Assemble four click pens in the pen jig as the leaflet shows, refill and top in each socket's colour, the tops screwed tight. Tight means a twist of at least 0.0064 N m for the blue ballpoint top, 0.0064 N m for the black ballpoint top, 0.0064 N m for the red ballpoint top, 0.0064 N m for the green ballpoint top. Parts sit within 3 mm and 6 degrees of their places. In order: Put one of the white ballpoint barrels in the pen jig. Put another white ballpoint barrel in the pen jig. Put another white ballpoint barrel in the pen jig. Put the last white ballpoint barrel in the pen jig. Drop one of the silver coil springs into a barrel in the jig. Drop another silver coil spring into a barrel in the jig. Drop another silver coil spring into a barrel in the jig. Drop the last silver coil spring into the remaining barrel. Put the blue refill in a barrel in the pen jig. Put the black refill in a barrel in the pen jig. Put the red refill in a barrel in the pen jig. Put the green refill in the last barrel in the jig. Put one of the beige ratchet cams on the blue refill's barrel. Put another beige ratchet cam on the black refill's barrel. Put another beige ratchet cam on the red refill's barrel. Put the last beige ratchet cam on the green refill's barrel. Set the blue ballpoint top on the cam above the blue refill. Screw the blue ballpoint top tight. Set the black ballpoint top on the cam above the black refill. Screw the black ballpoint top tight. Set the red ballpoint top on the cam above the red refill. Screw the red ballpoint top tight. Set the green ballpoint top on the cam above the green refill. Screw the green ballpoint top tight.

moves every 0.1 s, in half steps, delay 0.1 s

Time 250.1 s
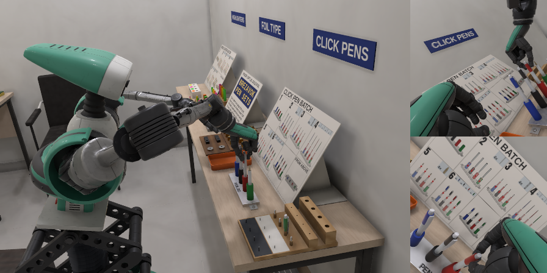C523 R519625497503600501595497530000t515536624i516556625m507544568r490540560l479539554e468562409 L500625560551574455437567540008t515465625i521442625m504441626r488441622l472439610e384599623

R500504502502582500500t502508498i501493497m500500497r499501498
R498504502502584500500r500501498l500501498
R498504502502584500500m500501498r500501498
R500504502502584500500t505508498l500501499
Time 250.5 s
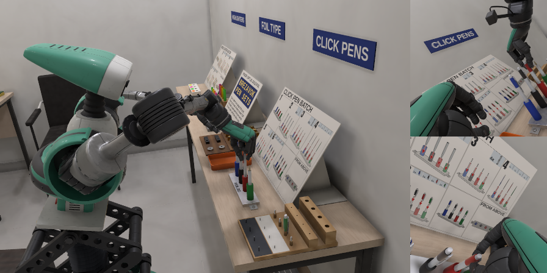C523 R519625497503600501596497471000t513536624i516555624m507544564r490542557l479541552e472557425 L500625560551574455437567540008t515465625i521442625m504441626r488441622l472439610e384599623

R500506502502582502500
R500506502502566502500
R500504504500536500500
Rt507508498r500501499
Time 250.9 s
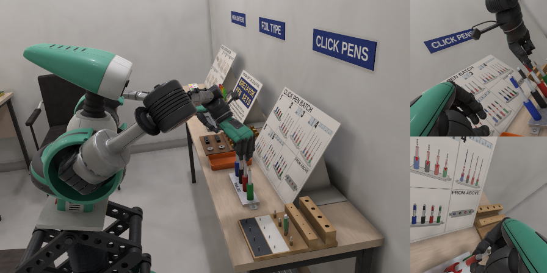C523 R519625497503600501572499431000t512536624i516555625m507545563r490542556l478542551e474558434 L500625560551574455437567540008t515465625i521442625m504441626r488441622l472439610e384599623

hold
hold
Re495492507
Rt504506498i501495498
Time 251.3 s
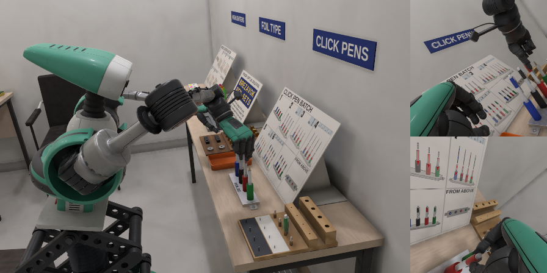C523 R519625497504600501569498427000t514536624i516555625m507545563r490543556l478542551e475558436 L500625559551574455437567540008t515465625i521442625m504441626r488441622l472439610e384599623

R502502500t501502500i500498500
Rt499499500i500501500
Rt500498500i500501500
R500502500t500498500i500502500
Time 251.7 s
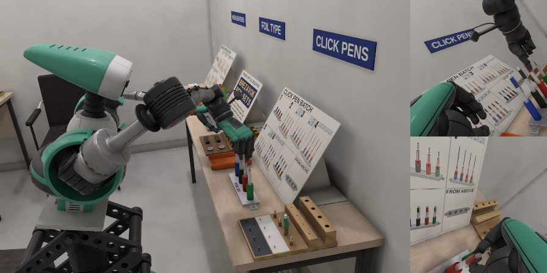C523 R519625497504600501569498427000t514535624i516556625m507545563r490543556l478542551e474557436 L500625560551574455437567540008t515465625i521442625m504441626r488441622l472439610e384599623

Rt501498500i500502500
R500496500t501494500i499506500m500500502r500499501l500499501
R500478500t501489500i499512500m500501504r500499502
R500458496t501484500i499517500m500499506r500498506l500498505
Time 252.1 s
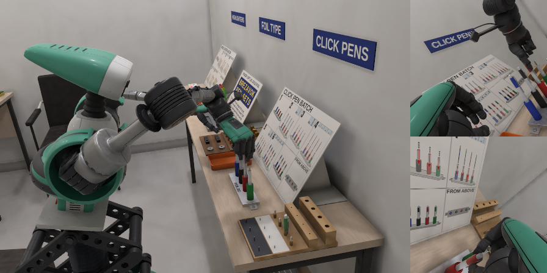C523 R519626497503600501569498427005t514532624i516559625m507545563r490543556l478542551e474557436 L500625560551574455437567540008t515465625i521442625m504441626r488441622l472439610e384599623

R506440481500502500500i500514500m500499503r500499504l500499504
R515438459500504500500i500508500m499499506
R526456429498508502500r500498503l501499503
R535484405498512502500m500499505r500498503e487500440
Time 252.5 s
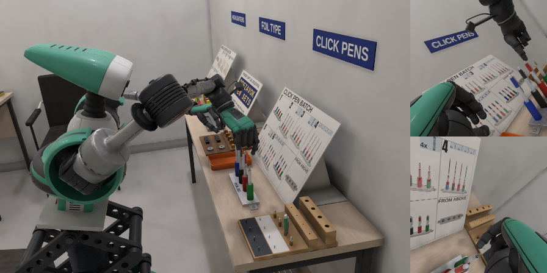C523 R520615494504600501568498426028t515517624i515576625m507544569r490541561l478540555e472554433 L500625560551574455437567540008t515465625i521442625m504441626r488441622l472439610e384599623

R539500392496514502500r500499503l501499503e485506434
R537500390496512500500m500500501r500500502e485508436
R537500390496512500500e485512438
R537500391498514500500r500501501l500501501e485514442
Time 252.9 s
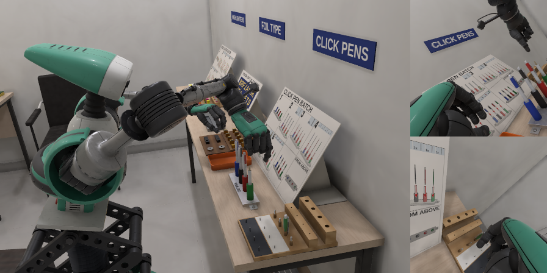C523 R528613473503600499561497421029t515516624i515577625m506543574r490539564l479539559e469556420 L500626560551574455437567540008t515465625i521442625m504441626r488441622l472439610e384599623

R537502391496514500500r500501501e486516450
R536506393496514500500e487518454
R534526401496512500500e495534455
R528552415498510500500e503548456
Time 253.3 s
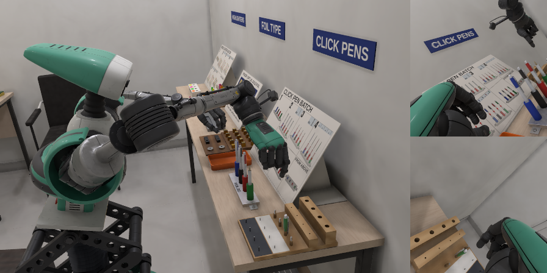C523 R536614451502600497554496416029t515516624i515577625m506544574r490540566l479539560e466559409 L500625560551574455437567540008t515465625i521442625m504441626r488441622l472439610e384599623

R519578444498506502500
R509586475
R501578494
R498554500
